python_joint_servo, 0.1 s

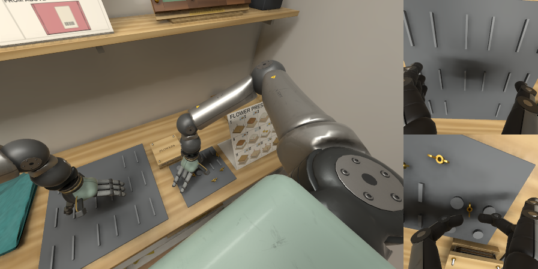R joints 91 41 -118 118 -65 -12 57, 414 -193 43, 0 0 -100, -30 95 0, 24, tips 0 -22 129, 23 100 132, 0 20 131, -23 102 129. L joints 100 36 -116 108 -68 1 64, 491 184 106, 0 1 -100, 12 99 1, 126, tips 0 92 134, 23 -90 136, 0 -90 136, -23 -90 137. Torso joints 772. Base. Head -34 49. Camera 120 -44 696, 54 -37 -75, -56 -83 0
right.servo_j([1.582, 0.712, -2.056, 2.057, -1.132, -0.211, 0.987])
right.gripper.move(0.024)
right.move_thumb(0.000, -0.022, 0.129)
right.move_index(0.023, 0.100, 0.132)
right.move_middle(0.000, 0.020, 0.131)
right.move_ring(-0.023, 0.102, 0.129)
left.servo_j([1.740, 0.621, -2.032, 1.880, -1.191, 0.018, 1.115])
left.gripper.move(0.126)
left.move_thumb(0.000, 0.092, 0.134)
left.move_index(0.023, -0.090, 0.136)
left.move_middle(0.000, -0.090, 0.136)
left.move_ring(-0.023, -0.090, 0.137)
torso.move(0.772)
base.move(0.000, 0.000, 0.000)
head.move(-0.593, 0.850)

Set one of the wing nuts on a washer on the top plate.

right.servo_j([1.568, 0.695, -2.093, 2.032, -1.087, -0.231, 0.972])
right.gripper.move(0.025)
right.move_index(0.023, 0.103, 0.129)
left.servo_j([1.742, 0.622, -2.031, 1.882, -1.194, 0.020, 1.117])
left.move_index(0.023, -0.089, 0.137)
left.move_middle(0.000, -0.090, 0.137)
left.move_ring(-0.023, -0.090, 0.136)
torso.move(0.771)
head.move(-0.591, 0.850)
